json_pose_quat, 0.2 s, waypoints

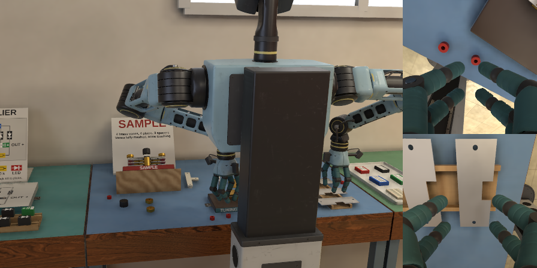R 276 -364 72, 0 2 -100, -100 0 0, 50, tips 19 -33 131, 19 33 131, -19 33 131, -19 -33 131. L 225 42 73, -8 -3 -100, 53 -85 -2, 14, tips 18 17 129, 19 -14 129, -19 -14 129, -19 15 129. Base. Camera -1118 404 666, 95 -19 -26, -19 -98 2
{"right": {"position": [0.276, -0.364, 0.072], "rotation": [0.006, -0.709, 0.705, 0.007], "gripper": 0.050, "thumb": [0.019, -0.033, 0.131], "index": [0.019, 0.033, 0.131], "middle": [-0.019, 0.033, 0.131], "ring": [-0.019, -0.033, 0.131]}, "left": {"position": [0.225, 0.042, 0.073], "rotation": [0.004, 0.961, 0.274, -0.043], "gripper": 0.014, "thumb": [0.018, 0.017, 0.129], "index": [0.019, -0.014, 0.129], "middle": [-0.019, -0.014, 0.129], "ring": [-0.019, 0.015, 0.129]}, "base": [0.000, 0.000, 0.000]}

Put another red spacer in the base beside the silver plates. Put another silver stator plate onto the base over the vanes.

{"right": {"position": [0.270, -0.379, 0.058], "rotation": [0.002, -0.709, 0.705, 0.003]}, "left": {"position": [0.213, 0.021, 0.047], "rotation": [0.011, 0.965, 0.259, -0.045], "gripper": 0.025, "thumb": [0.018, 0.021, 0.131], "index": [0.019, -0.021, 0.131], "middle": [-0.019, -0.021, 0.131], "ring": [-0.019, 0.020, 0.131]}}
